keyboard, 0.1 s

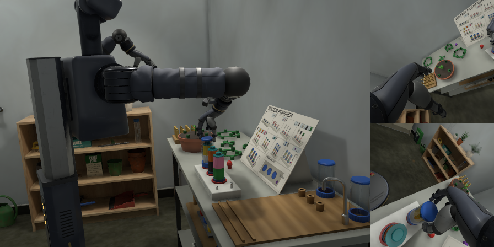R 79 336 1342, 0 100 0, -65 0 76, 60, tips 15 9 124, 23 84 126, 6 84 126, -10 40 66, -21 39 60. L -211 75 1643, 0 100 0, -94 0 -35, 96, tips 15 12 123, 21 -106 124, 4 -106 125, -13 -107 122, -28 -104 102. Base. Camera 502, -1 20 98, 100 5 0

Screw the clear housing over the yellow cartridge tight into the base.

R> q11 x1
